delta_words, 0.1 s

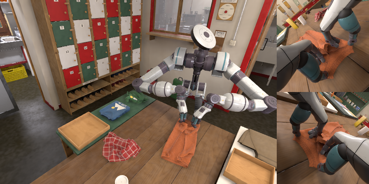R 390 878 1048, 0 100 1, -5 1 -100, 34, tips 21 31 153, 30 85 155, 5 85 154. L 498 879 984, 0 100 0, 80 0 60, 34, tips 21 -31 153, 30 -85 154, 6 -85 154. Base. Camera 902, 1 51 86, 100 -2 0

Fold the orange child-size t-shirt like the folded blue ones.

R down 2 tipaway 0 close 1t500501500i500498500m500499500 L down 2 tipaway 0 close 1t500500500i500499501m500501501 B500500500
